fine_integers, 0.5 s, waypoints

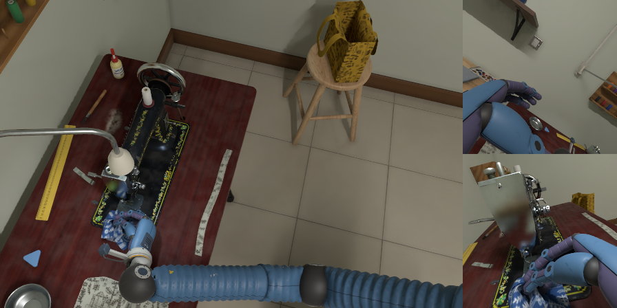R 961 -340 793, 75 -34 -56, -41 -91 0, 0, tips 13 31 144, 23 42 143, 6 45 143, -10 42 138. L 634 71 1117, 51 -85 -15, -86 -51 -4, 116, tips 15 27 139, 23 -111 142, 6 -111 142, -11 -111 137. Camera 620 5 1929, 8 -48 -87, -97 -24 5
96055,-34034,79316,25557,-5451,13546,0,1338,3106,14410,2316,4199,14304,566,4525,14271,-1043,4161,13771,63424,7147,111720,17240,-10210,15161,11620,1507,2677,13883,2305,-11090,14216,601,-11080,14210,-1055,-11150,13747

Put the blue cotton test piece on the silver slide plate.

96089,-34220,79193,25560,-5444,13541,0,1484,3783,14405,2171,3677,14040,553,4269,14104,-1044,4158,13773,63448,7163,111706,17231,-10208,15173,11620,1505,2676,13883,2307,-11090,14216,601,-11079,14211,-1055,-11148,13747
